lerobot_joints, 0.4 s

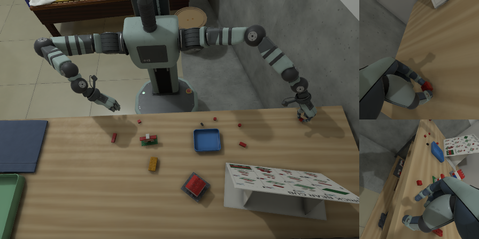R joints 141 74 55 130 51 -27 -91, 377 -201 62, 1 5 -100, 35 93 5, 21, tips 13 16 104, 13 63 106, 5 37 62, -9 34 55. L joints 148 59 -13 60 23 -17 -38, 459 723 23, 4 5 -100, -72 -69 -6, 5, tips 13 -26 104, 13 -52 105, 6 -37 58, -8 -34 52. Torso joints 535. Base. Camera 911 158 1037, -42 -3 -91, 2 100 -4
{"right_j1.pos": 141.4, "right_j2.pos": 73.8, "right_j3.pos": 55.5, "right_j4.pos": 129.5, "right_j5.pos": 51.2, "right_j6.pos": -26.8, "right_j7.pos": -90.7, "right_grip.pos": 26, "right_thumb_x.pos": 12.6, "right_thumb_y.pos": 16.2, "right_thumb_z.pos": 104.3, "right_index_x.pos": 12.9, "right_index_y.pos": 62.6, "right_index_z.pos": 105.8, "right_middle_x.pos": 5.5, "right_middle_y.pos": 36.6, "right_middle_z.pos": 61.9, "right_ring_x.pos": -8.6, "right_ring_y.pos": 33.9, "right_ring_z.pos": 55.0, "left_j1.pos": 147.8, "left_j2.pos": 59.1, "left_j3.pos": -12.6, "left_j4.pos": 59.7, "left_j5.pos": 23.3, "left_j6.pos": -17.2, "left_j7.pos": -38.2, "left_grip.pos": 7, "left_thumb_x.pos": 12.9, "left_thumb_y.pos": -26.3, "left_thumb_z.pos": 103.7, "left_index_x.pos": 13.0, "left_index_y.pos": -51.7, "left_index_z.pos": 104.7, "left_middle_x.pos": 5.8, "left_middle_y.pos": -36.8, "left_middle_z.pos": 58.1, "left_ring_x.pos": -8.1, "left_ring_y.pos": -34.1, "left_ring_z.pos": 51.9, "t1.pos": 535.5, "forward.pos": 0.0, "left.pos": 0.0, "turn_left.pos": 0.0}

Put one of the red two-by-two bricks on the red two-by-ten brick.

{"right_j1.pos": 141.6, "right_j2.pos": 73.7, "right_j3.pos": 55.6, "right_j4.pos": 129.4, "right_j5.pos": 51.3, "right_j6.pos": -27.0, "right_j7.pos": -90.6, "right_grip.pos": 26, "right_thumb_x.pos": 12.8, "right_thumb_y.pos": 15.8, "right_thumb_z.pos": 104.5, "right_index_x.pos": 12.9, "right_index_y.pos": 63.2, "right_index_z.pos": 105.8, "right_middle_x.pos": 5.5, "right_middle_y.pos": 36.6, "right_middle_z.pos": 62.0, "right_ring_x.pos": -8.6, "right_ring_y.pos": 33.9, "right_ring_z.pos": 55.1, "left_j1.pos": 163.1, "left_j2.pos": 55.9, "left_j3.pos": -15.2, "left_j4.pos": 78.7, "left_j5.pos": 31.0, "left_j6.pos": -8.5, "left_j7.pos": -38.1, "left_grip.pos": 0, "left_thumb_x.pos": 12.9, "left_thumb_y.pos": -30.3, "left_thumb_z.pos": 102.7, "left_index_x.pos": 13.1, "left_index_y.pos": -49.1, "left_index_z.pos": 104.1, "left_middle_x.pos": 5.7, "left_middle_y.pos": -36.7, "left_middle_z.pos": 56.4, "left_ring_x.pos": -8.1, "left_ring_y.pos": -34.6, "left_ring_z.pos": 49.9, "t1.pos": 534.0, "forward.pos": 0.2, "left.pos": -0.1, "turn_left.pos": 0.0}
